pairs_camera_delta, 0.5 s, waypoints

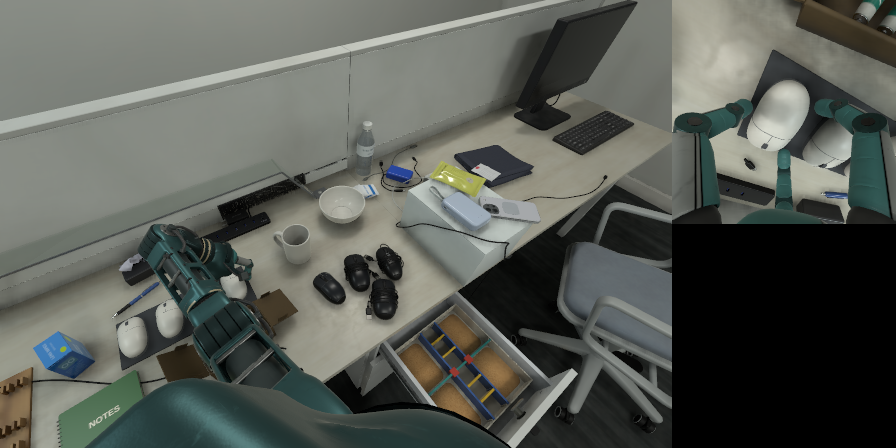R -288 163 775, 0 65 76, -87 38 -32, 83, tips 0 -50 152, 43 25 153, -43 25 152. Base. Head 41 49. Camera 1471, 0 -65 -76

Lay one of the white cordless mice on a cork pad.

position x=+0 y=+6 z=+7 rotation rx=-0.1 ry=-0.1 rz=+0.0 grip=+1 thumb thumb_x=+0 thumb_y=+0 thumb_z=+0 index index_x=+1 index_y=+1 index_z=+0 middle middle_x=+0 middle_y=-1 middle_z=+0 | base forward=+0 left=+0 turn_left=+0.0
